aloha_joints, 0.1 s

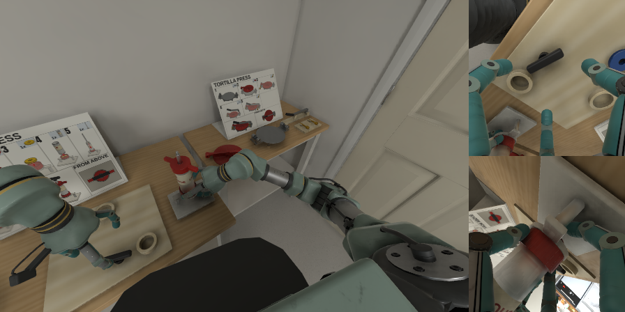R joints 40 33 -50 112 -137 68 33, 502 -10 53, 32 72 -62, -92 8 -38, 61, tips 0 -33 146, 31 18 147, -37 27 148. L joints 99 56 -104 133 -121 97 134, 367 243 107, 0 0 -100, 5 100 0, 96, tips 0 56 146, 48 -28 146, -48 -28 146. Torso joints 344. Base. Camera 103 -28 575, 68 -25 -69, -35 -94 0
[1.723, 0.975, -1.823, 2.318, -2.118, 1.700, 2.335, 0.68, 0.000, 0.056, 0.146, 0.048, -0.028, 0.146, -0.048, -0.028, 0.146, 0.692, 0.572, -0.870, 1.953, -2.398, 1.179, 0.571, 0.43, 0.000, -0.033, 0.146, 0.031, 0.018, 0.147, -0.037, 0.027, 0.148, 0.344, 0.000, 0.000, 0.000]

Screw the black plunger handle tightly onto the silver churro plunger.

[1.651, 0.975, -1.843, 2.310, -2.182, 1.657, 2.376, 0.68, 0.000, 0.057, 0.146, 0.049, -0.028, 0.146, -0.049, -0.028, 0.146, 0.691, 0.573, -0.872, 1.956, -2.403, 1.179, 0.571, 0.32, 0.000, -0.018, 0.140, 0.031, 0.018, 0.147, -0.019, 0.011, 0.144, 0.344, 0.000, 0.000, 0.000]
